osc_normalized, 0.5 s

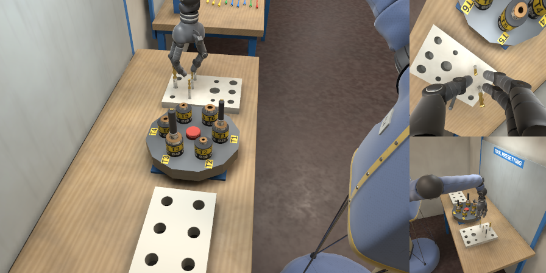R 767 -304 166, 4 4 -100, 70 71 6, 20, tips 0 -22 177, 15 20 178, -15 21 178. Base. Camera 360 629 805, 25 -67 -70, -94 -34 0

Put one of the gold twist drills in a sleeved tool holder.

[0.005, -0.026, -0.097, -0.002, 0.006, 0.001, 0.73, 0.000, 0.000, 0.000, 0.000, 0.000, 0.000, 0.000, 0.000, 0.000, 0.000, 0.000, 0.000]
